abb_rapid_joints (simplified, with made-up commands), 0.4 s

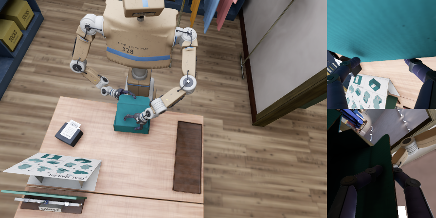R joints 22 28 -96 79 45 43 7, 293 -7 172, 34 88 34, -67 -2 74, 0, tips 0 -6 144, 0 10 147. L joints 79 9 -101 66 -44 11 33, 458 -9 125, 4 -55 -84, 44 76 -48, 82, tips 0 51 146, 0 -47 147. Torso joints 640. Base. Camera 887 84 1303, -43 9 -90, -6 99 13
T_ROB_R: MoveAbsJ [22.2,27.8,-96.2,78.8,45.0,43.3,7.0], v10, fine, tool0;
T_ROB_R: g_MoveTo 0.0;
T_ROB_R: Set_thumb [0.0,-5.5,144.3];
T_ROB_R: Set_index [0.0,9.6,147.3];
T_ROB_L: MoveAbsJ [79.0,9.1,-100.9,65.6,-44.5,11.0,33.1], v10, fine, tool0;
T_ROB_L: g_MoveTo 81.5;
T_ROB_L: Set_thumb [0.0,50.6,146.0];
T_ROB_L: Set_index [0.0,-47.5,146.9];
Set_torso [640.3];
Set_base [0.0,0.0,0.0];

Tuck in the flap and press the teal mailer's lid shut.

T_ROB_R: MoveAbsJ [19.5,22.8,-92.5,68.1,46.8,50.8,6.5], v150, fine, tool0;
T_ROB_R: Set_thumb [0.0,10.5,136.3];
T_ROB_R: Set_index [0.0,-24.4,125.3];
T_ROB_L: MoveAbsJ [75.1,6.5,-101.1,63.6,-42.3,8.3,33.8], v100, fine, tool0;
T_ROB_L: g_MoveTo 78.6;
T_ROB_L: Set_thumb [0.0,47.6,146.0];
T_ROB_L: Set_index [0.0,-48.5,146.6];
